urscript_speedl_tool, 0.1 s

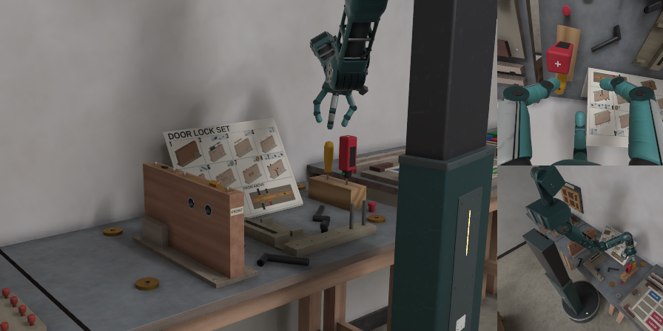R 256 319 1926, -13 99 7, -94 -10 -33, 71, tips 0 -44 152, 38 22 152, -38 22 152. Base. Camera 592, 0 23 97, 100 0 0

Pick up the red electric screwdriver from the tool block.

speedl(in_tool([0.065, -0.143, 0.014, 0.20, 0.35, -0.82]), a=5)
rq_move(131)
set_thumb([0.000, 0.000, 0.000])
set_index([0.000, 0.000, 0.000])
set_middle([0.000, 0.000, 0.000])
set_base([0.000, 0.000, 0.00])
